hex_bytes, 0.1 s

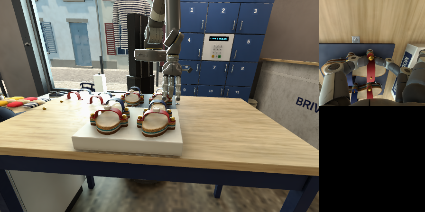R 65 225 735, -1 99 -14, -7 -14 -99, 16, tips 0 -21 158, 30 125 157, 0 18 161, -30 123 159. Base. Camera 284, 1 36 93, 100 -3 0

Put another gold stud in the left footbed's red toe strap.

7CE81D76A800800800E47800800800800800800800800800800800800800800800
